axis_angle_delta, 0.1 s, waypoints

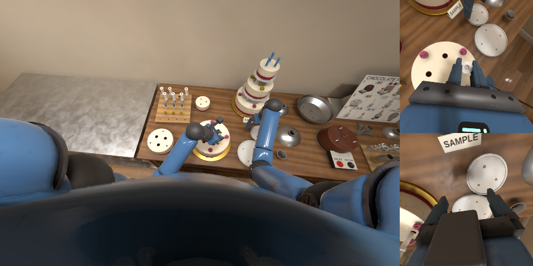R 515 -300 110, 0 0 -100, 0 -100 0, 94. L 393 -71 196, 32 -55 -77, -86 -50 0, 23. Base. Camera 91 6 854, 42 5 -90, 11 -99 0

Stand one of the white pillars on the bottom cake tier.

right position: 0.0 0.0 0.1
left position: 0.0 0.1 -0.9; rotation: 0.33 0.36 0.87 0.6; gripper: 1.8
base: 0.0 0.0 0.0
